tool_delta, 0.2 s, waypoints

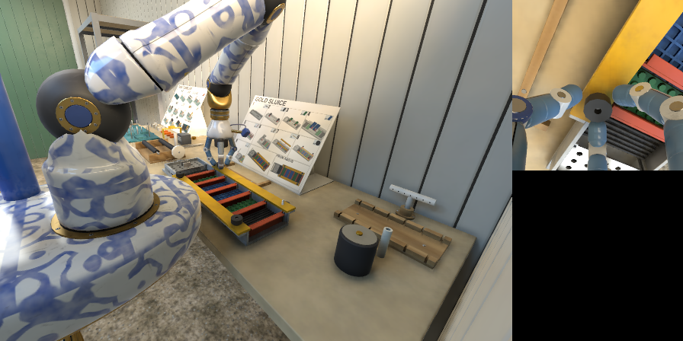R -109 282 747, 0 100 0, -77 0 -64, 33, tips 0 -24 147, 21 12 146, -22 12 147. Base. Camera 348, 2 38 93, 100 -4 0

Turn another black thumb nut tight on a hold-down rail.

R500500500500500468491t500506500i496498501m505497500 B500500500
